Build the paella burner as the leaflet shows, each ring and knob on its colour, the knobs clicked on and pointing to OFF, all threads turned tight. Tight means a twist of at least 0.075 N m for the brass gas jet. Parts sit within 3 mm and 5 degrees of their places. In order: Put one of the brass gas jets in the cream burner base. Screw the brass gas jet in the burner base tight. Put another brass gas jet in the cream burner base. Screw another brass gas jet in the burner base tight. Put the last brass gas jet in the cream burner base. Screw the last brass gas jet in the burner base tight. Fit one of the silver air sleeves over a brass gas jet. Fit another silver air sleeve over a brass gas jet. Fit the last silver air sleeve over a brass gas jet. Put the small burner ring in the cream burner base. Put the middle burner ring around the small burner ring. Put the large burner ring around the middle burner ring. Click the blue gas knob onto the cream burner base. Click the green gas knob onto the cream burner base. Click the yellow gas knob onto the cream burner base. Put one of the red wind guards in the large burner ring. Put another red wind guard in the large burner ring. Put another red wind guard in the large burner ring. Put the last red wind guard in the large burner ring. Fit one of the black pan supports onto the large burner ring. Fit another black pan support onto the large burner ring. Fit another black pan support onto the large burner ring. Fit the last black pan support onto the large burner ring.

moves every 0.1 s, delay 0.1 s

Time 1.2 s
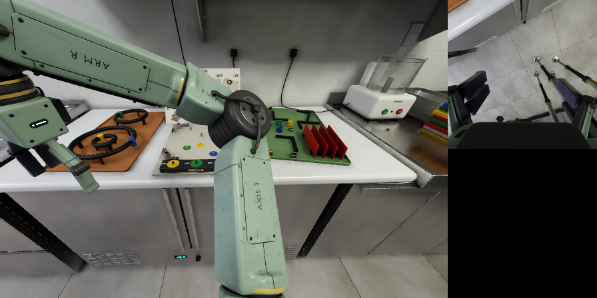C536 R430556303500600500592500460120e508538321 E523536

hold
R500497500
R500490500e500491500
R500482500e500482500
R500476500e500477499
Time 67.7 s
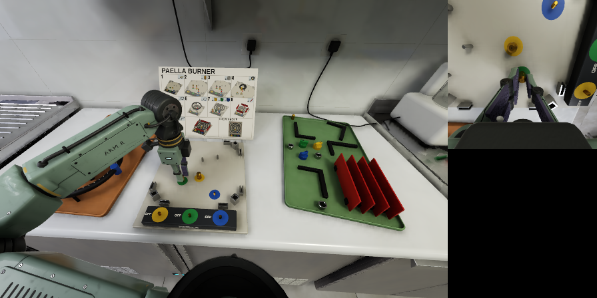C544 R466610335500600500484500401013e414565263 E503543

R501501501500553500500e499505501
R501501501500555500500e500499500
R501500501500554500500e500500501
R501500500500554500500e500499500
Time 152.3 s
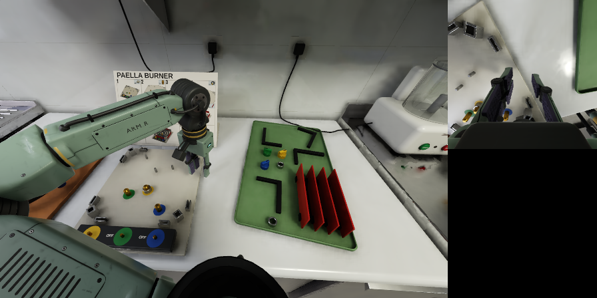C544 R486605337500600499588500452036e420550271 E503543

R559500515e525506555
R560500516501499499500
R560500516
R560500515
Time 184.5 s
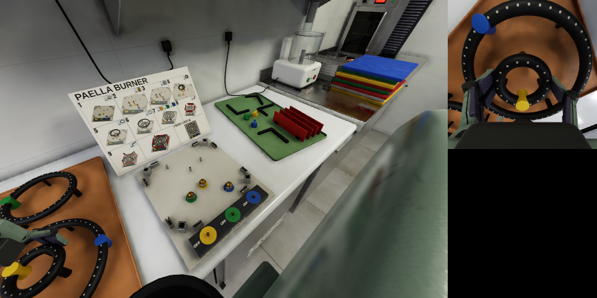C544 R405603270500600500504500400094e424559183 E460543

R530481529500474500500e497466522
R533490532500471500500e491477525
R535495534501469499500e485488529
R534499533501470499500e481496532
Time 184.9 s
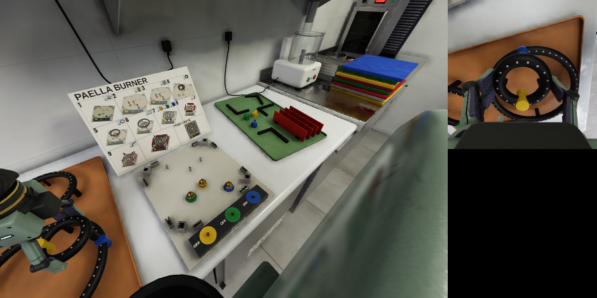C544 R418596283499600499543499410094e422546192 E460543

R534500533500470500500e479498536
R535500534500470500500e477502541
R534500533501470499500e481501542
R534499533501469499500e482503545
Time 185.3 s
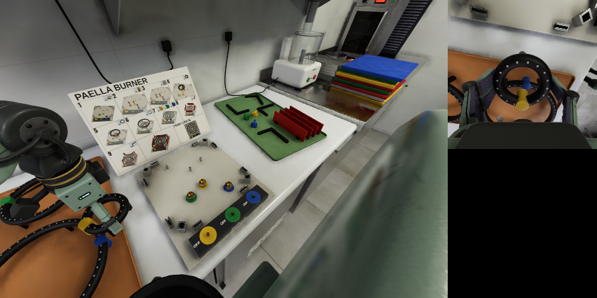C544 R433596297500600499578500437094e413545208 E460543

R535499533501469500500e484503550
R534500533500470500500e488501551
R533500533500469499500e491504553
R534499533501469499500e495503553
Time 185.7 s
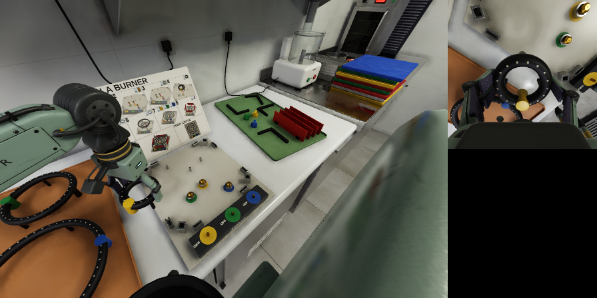C544 R448596311500600499598500479094e407545229 E460543

R534502533501470500500e498503553
R534505533501469500500e502504554
R533507533501469500500e505505552
R534508533501469500500e508508553
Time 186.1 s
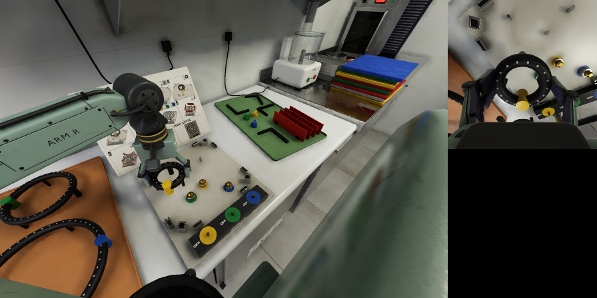C544 R463598326500600500597500525094e406546253 E460543

R530507529501474500500e510503543
R525505525501478499500e511503535
R517502516500484499500e507505524
R510500510500490500500e504507517
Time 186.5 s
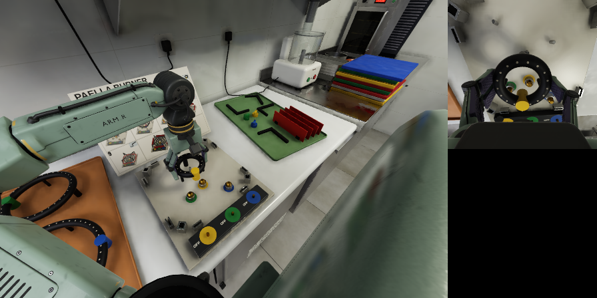C544 R476601337500600500582500558094e411547273 E460543

R504499505501495500500
hold
hold
hold
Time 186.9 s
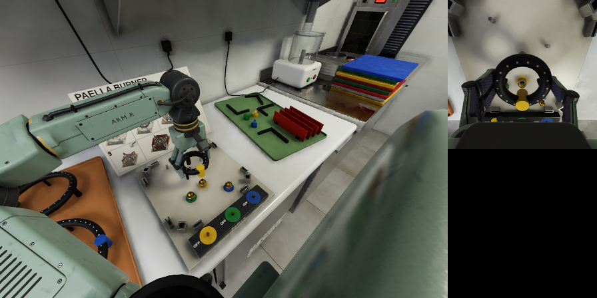C544 R477601339500600501577499563094e412549277 E460543

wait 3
R500503500
R501506500
R501509499
R500511499
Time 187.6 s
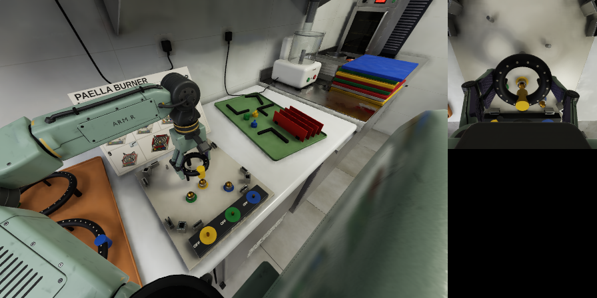C544 R478603339500600500578499563094e412550277 E460543

R500511500
R500510500499500500500
R500510500
R500510500
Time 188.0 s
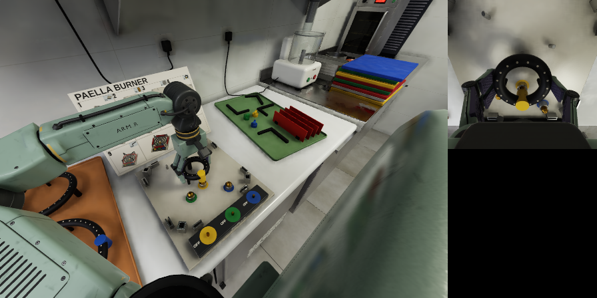C544 R477608339500600500578500563094e411552278 E460543

R500507500
R500504500
hold
hold
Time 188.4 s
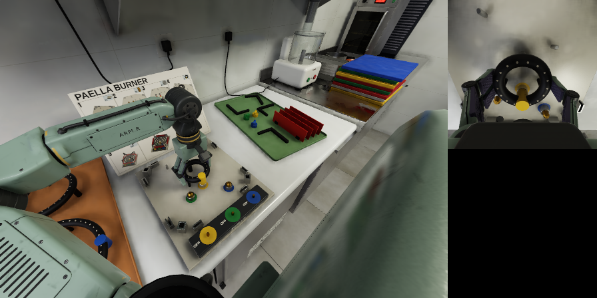C544 R478611339500600500578500563094e411554278 E460543

R500501500500500500518
hold
hold
hold
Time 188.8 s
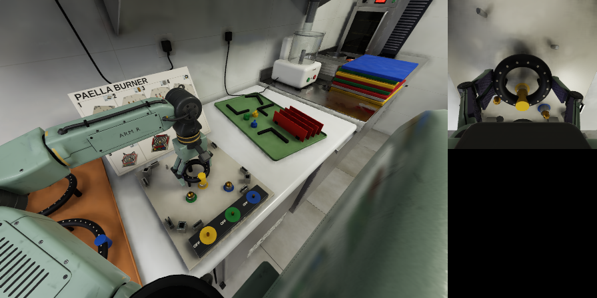C544 R478611339500600500578500563104e411554278 E460543

hold
hold
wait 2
R500495500
R500489500
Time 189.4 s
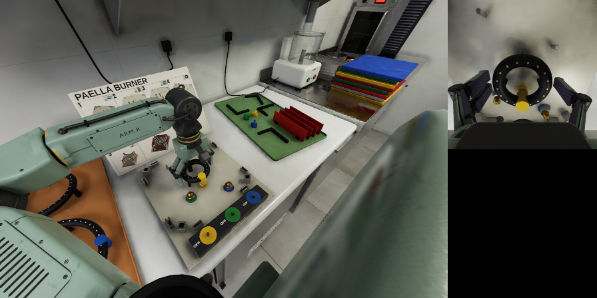C544 R478611339500600500578500563112e411554278 E460543

R500482500
R499477499
R494478499e501489493
R487484497500501500460
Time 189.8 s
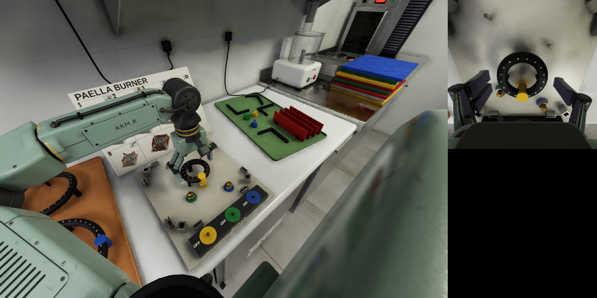C544 R477604339500600500578500563112e411552277 E460543

R474492495500502500460
R461497492500503500460
R448500489500504500460e485512464
R441500488500505500460e486513461
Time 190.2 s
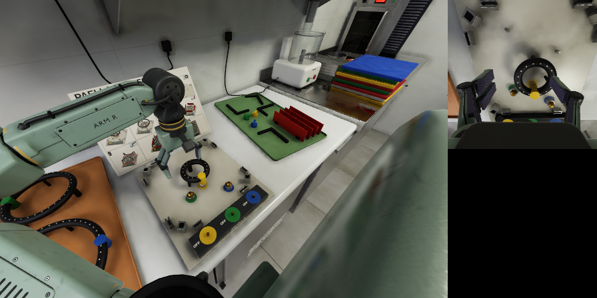C544 R467599337500600500579500561097e408552269 E460543

R437500487500506500460e488514460
R438500487499506501460e493503461
R438500488499505501464e497496462
R439500488500505501500e499498469
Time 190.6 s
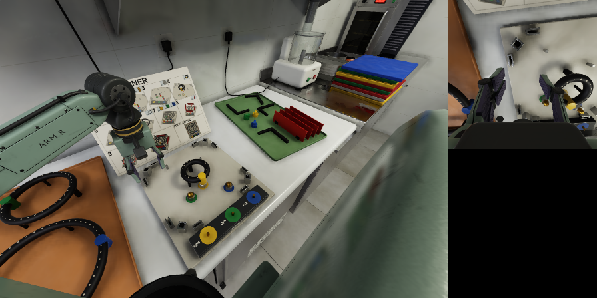C544 R441600332501600500584499554061e403557252 E460543

R438500488500505501500e498506473
R436500487500505501500e501498475
R438500487500505501500e503492479
R437500487500506501500e502496485
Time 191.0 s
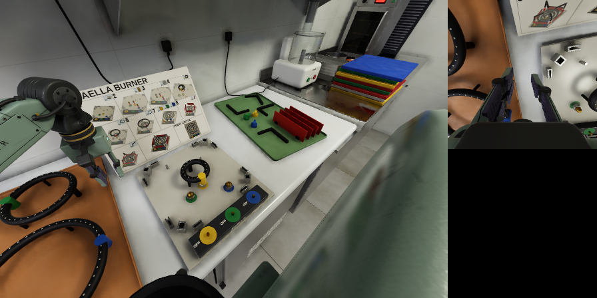C544 R414599327501600500588499548034e402557239 E460543

R438500488500506501500e500503491
R438500488500505501500e499505497
R437500488500505501500e498506502
R438501488500505501500e498505506
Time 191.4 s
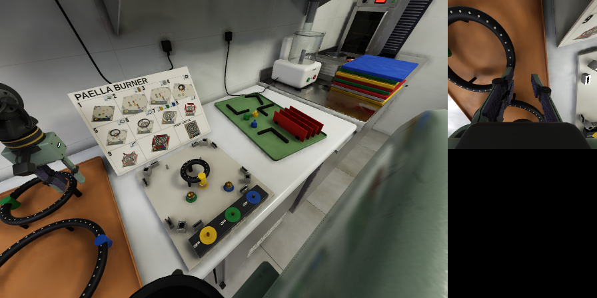C544 R387599321501600500592499540034e402557234 E460543

R437502488500505502500e498503510
R439502489500505502500e499502514
R446502490500505501500e499502518
R453501492500504501500
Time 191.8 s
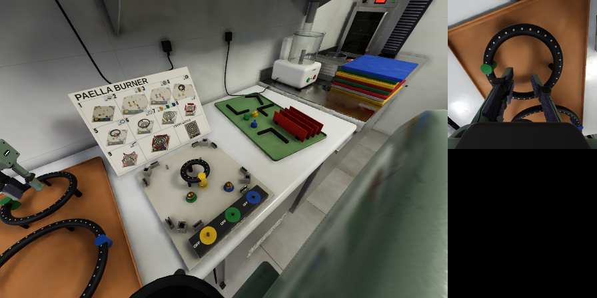C544 R360600316501600500594499533034e401559239 E460543

R468501495500503502500
R479500497500502502500
R490499500
hold
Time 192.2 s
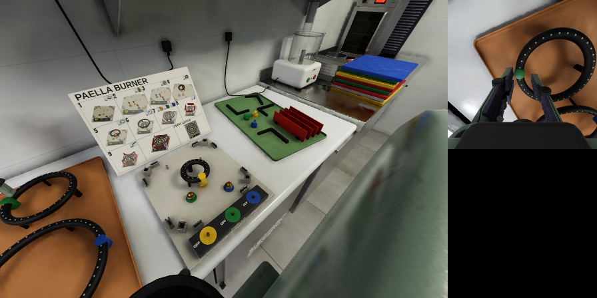C544 R345601313501600500596499528034e401560246 E460543

hold
hold
hold
hold
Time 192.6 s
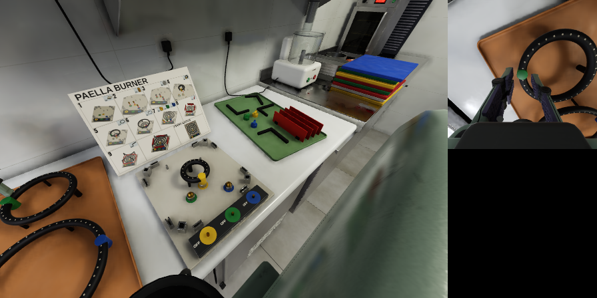C544 R344600313500600500596500528034e401560246 E460543

hold
R500505499
R500511498
R500519498
R500524498
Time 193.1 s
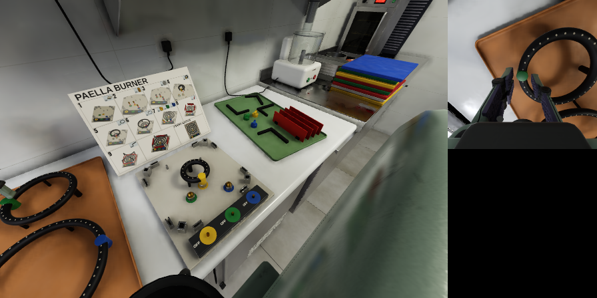C544 R344603313500600500596500528034e401561245 E460543

R500523499e499509493
R500518500
R500510500
R500506500
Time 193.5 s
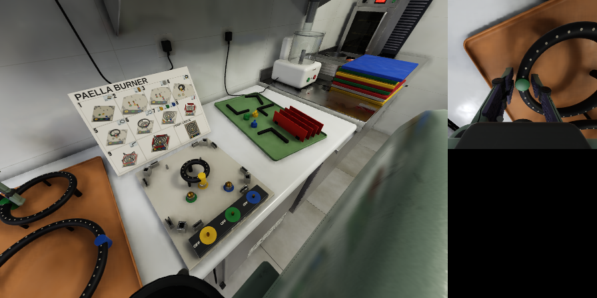C544 R344612313500600500596500528034e400565243 E460543

hold
hold
R500500500501499500466
hold
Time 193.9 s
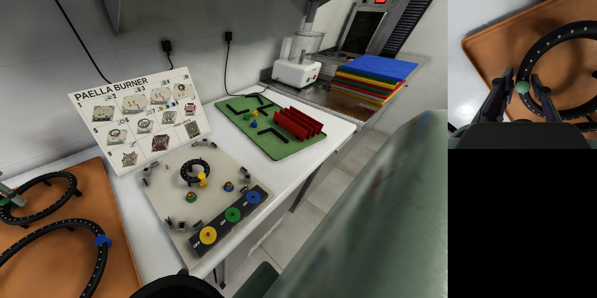C544 R344613313500600500596500528034e400566243 E460543

R500500499500500500500
hold
hold
hold
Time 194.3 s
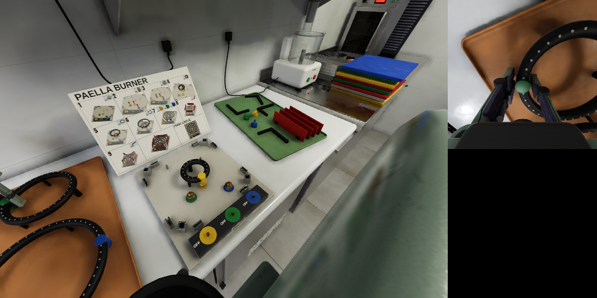C544 R344613312500600500596500529026e400566242 E460543

hold
hold
hold
hold
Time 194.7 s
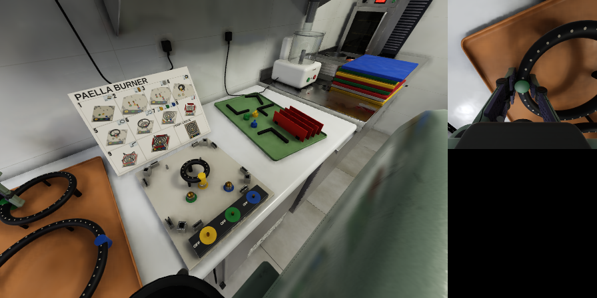C544 R344613312500600500596500529024e400566242 E460543

hold
hold
R500495500
R503488501
R511475501500498500500
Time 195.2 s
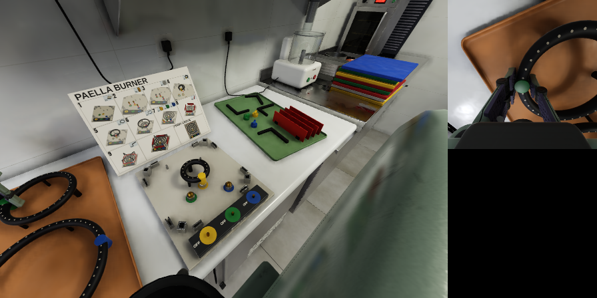C544 R344613312500600500596500529023e400566242 E460543

R521465501500495499500
R532461502500491498500e506479489
R542464503501489498500e506479484
R548474502500488499500e505485482
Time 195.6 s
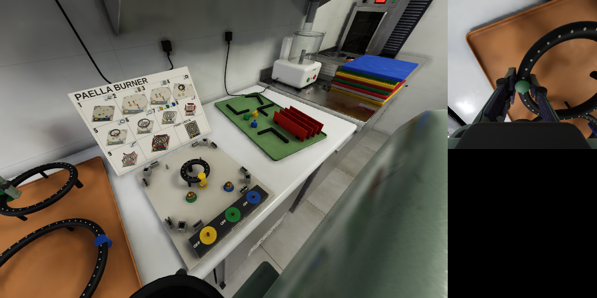C544 R353600313499600500593501536023e401560239 E460543

R551485503500488498500e504491483
R551494503500487498500e503495485
R552497503501487498500e503495487
R551498503501487498500e504494488
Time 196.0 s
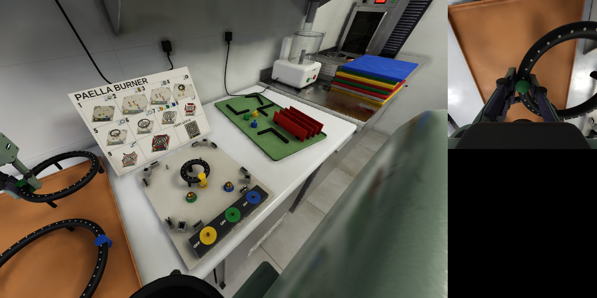C544 R374594314498600500585502553023e403555231 E460543

R551498504501487497500e503495493
R552499504500487497500e503494495
R551499504501488498500e503492497
R552498504501487498500e504490498
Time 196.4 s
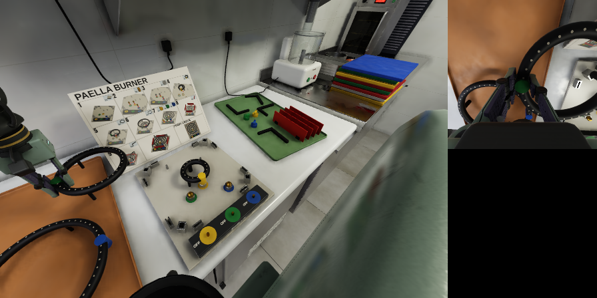C544 R395593315498600499573502568023e405552227 E460543

R551498503501487498500e504489500
R550499503501487498500e504489503
R551499503501487498500e504488505
R552499504501488498500e500496511
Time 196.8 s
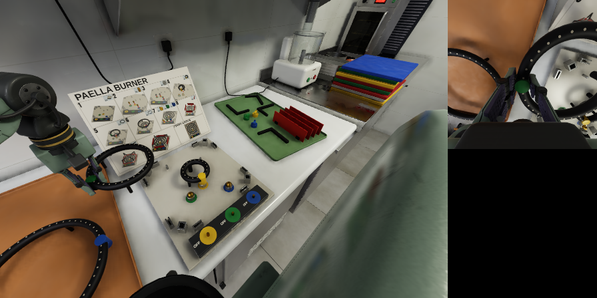C544 R417593316498600500558501581023e407546227 E460543

R551498504501488498500e497502516
R551499504501487498500e498499518
R551499504501487498500e497502522
R551498504501488499500e498501526
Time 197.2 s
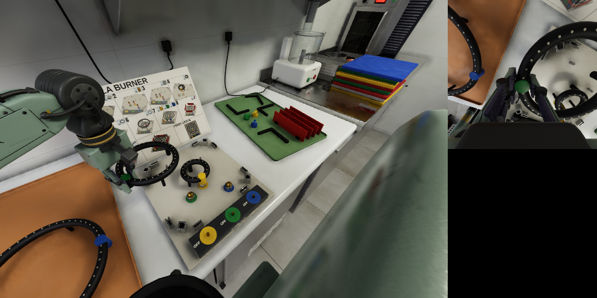C544 R439593317499600499541501591023e407544234 E460543

R552499504501488499500e498503531
R550501503501487499500e500500532
R549504503501488498500e500505535
R541509503501490499500e501504531
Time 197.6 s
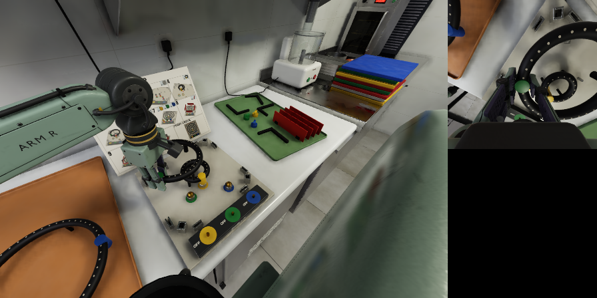C544 R461594318499600499523501597023e407543247 E460543

R531514502501492499500e500508526
R519513501501495499500e497513518
R509510501e496515511
R503505501
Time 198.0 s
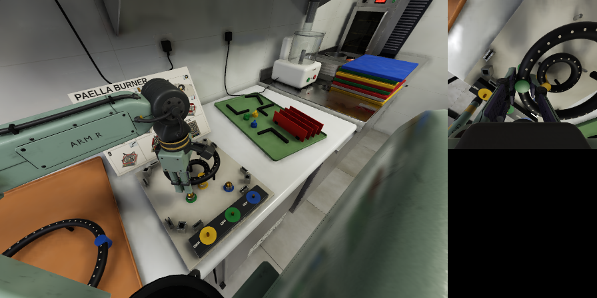C544 R475599319499600499511501599023e408546260 E460543

R501501500502500499500
hold
hold
hold
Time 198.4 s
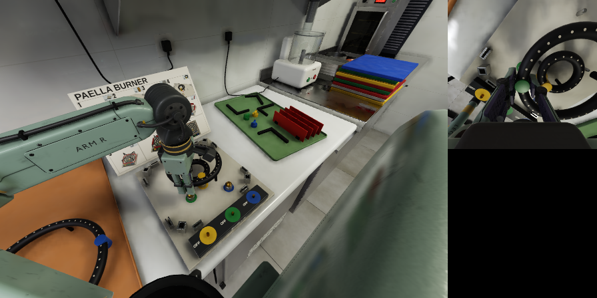C544 R475601319500600500510500599023e407549261 E460543

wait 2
R500502501502499501500
R501505501503498501500
R501508501
R501510501
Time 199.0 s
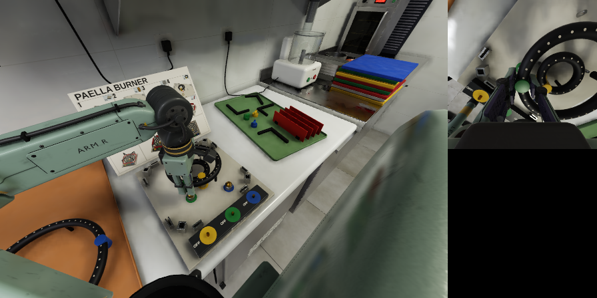C544 R475602319499600501509499600023e407548261 E460543

R501511501502500500500
R500510500
R500509500
R500509500
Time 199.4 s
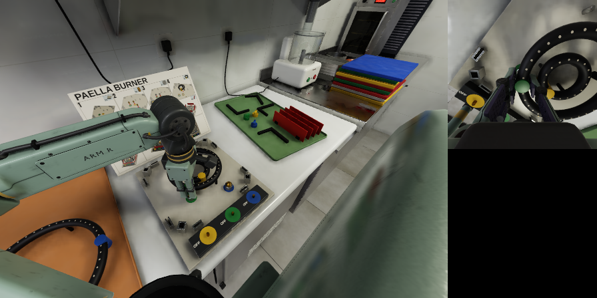C544 R476607319499600502509498600023e406550261 E460543

R500506500
R500503500
R500501500
hold
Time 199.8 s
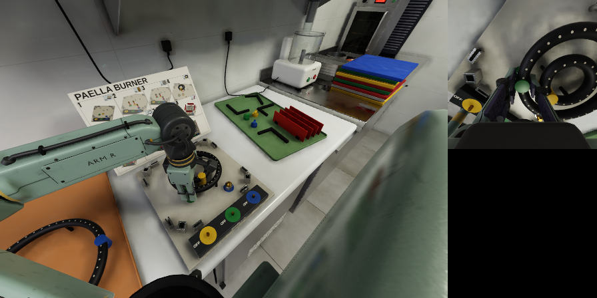C544 R476610319499600502509498600023e406552261 E460543

hold
R500500500500500500510
R500500500500500500506
hold
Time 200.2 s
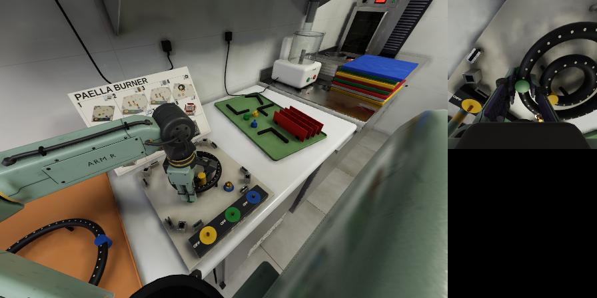C544 R476610319499600502509498600026e406552261 E460543

hold
hold
hold
R500496500
R500490500
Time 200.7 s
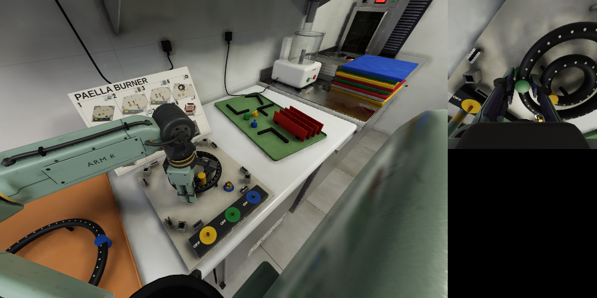C544 R476610319499600502509498600030e406552261 E460543

R500482500
R500477500
R498478498500501500500
R494483496499503500504
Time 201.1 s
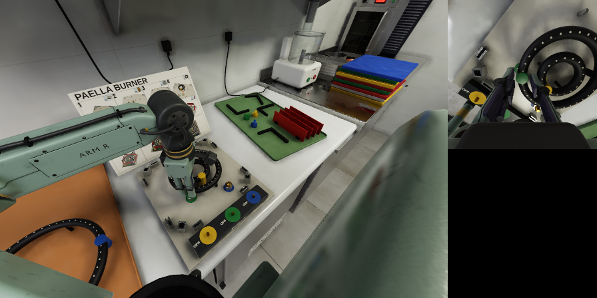C544 R476602319499600502509498600030e406549261 E460543

R485490490499507500500
R476496483500512500500
R464500474500517500500e488524457
R457501469499521501500e492516441
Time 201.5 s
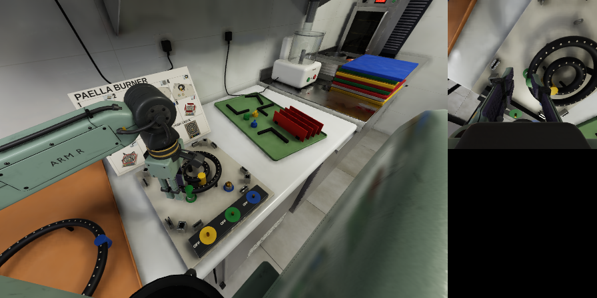C544 R468599314500600502522498597034e404553253 E460543

R453501465499524501500e501506429
R450501464499525501500e510499423
R451502465499525500500e517497427
R452503465499524500500e521500434
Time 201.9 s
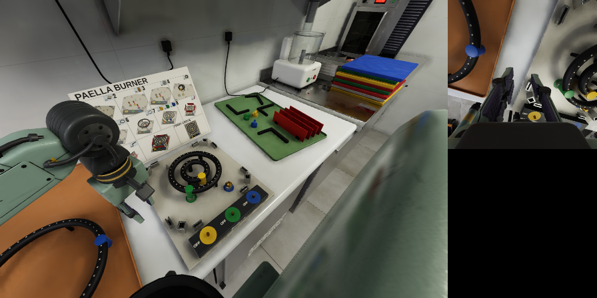C544 R447599299500600502554498584034e404557224 E460543

R456502468499522501500e521501446
R463502473499518501500e521496459
R474501482499513501500e515496474
R484500489499508501500e507501487
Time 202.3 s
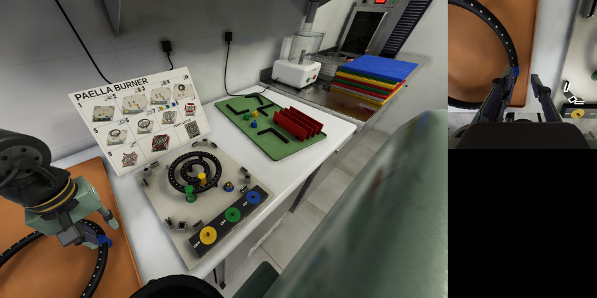C544 R429600287501600501577499564034e412558200 E460543

R492500495
R498500499500501501500
hold
hold
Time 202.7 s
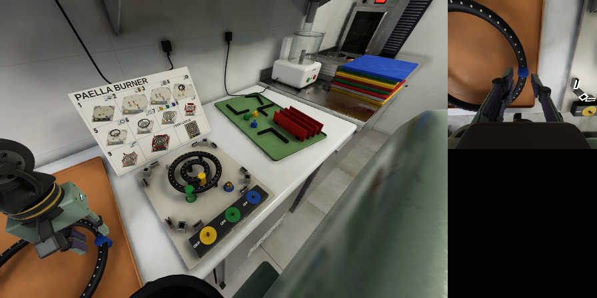C544 R426600285500600501580499560034e414558196 E460543

hold
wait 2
R500505501
R499511501499500499500
R499519501
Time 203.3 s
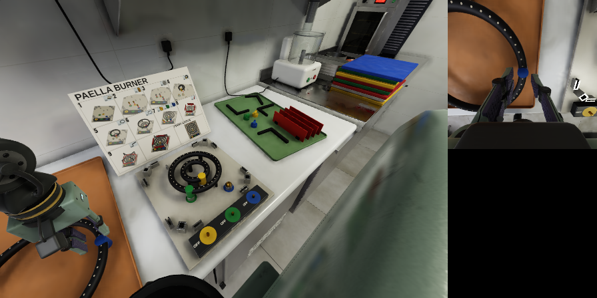C544 R426601285499600501580500560034e414559197 E460543

R500523501
R500523501
R500518500
R500511500
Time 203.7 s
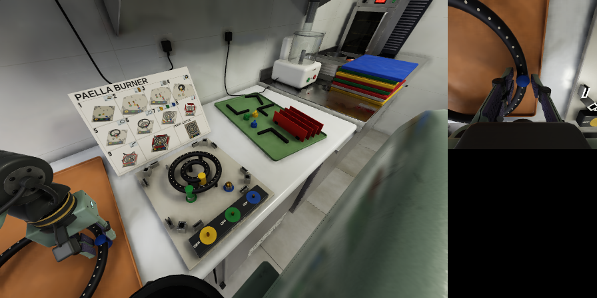C544 R426610285500600500580500560034e413563197 E460543

R500505500
R500502500
hold
hold
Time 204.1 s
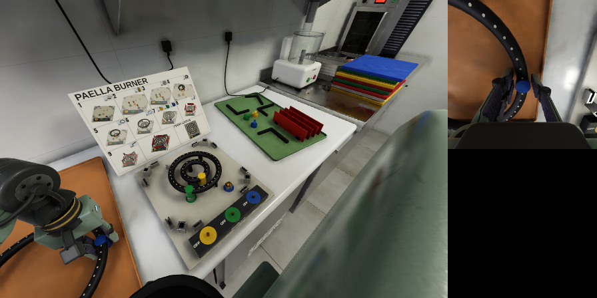C544 R426613285500600500580499560034e412565197 E460543

R500500500500500500466
hold
hold
hold
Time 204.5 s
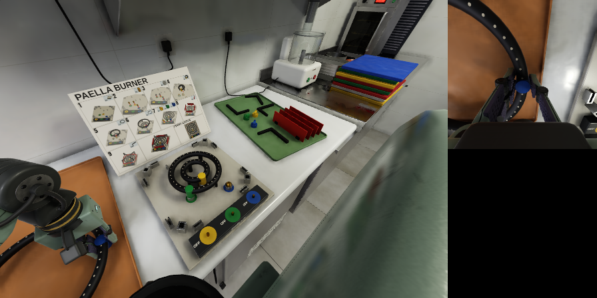C544 R426613285500600500580499560026e412565197 E460543

hold
hold
hold
hold
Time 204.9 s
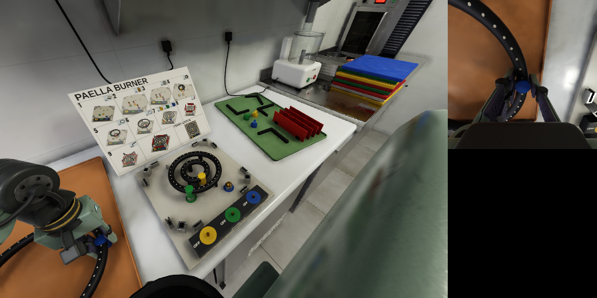C544 R426613285501600501580499560025e412565197 E460543

R500500500499500501500
hold
hold
R500495500e501492501
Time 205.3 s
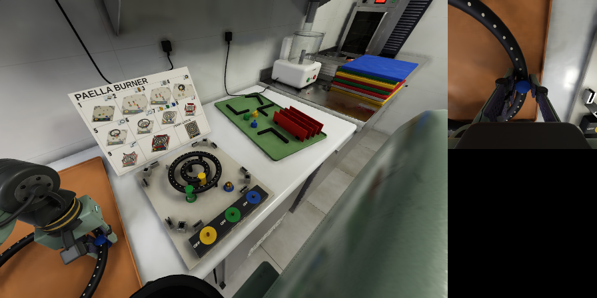C544 R426613285501600501580499560025e412565197 E460543

R501489500
R505479502499502501500
R512470506499504502500
R521462512498508502500
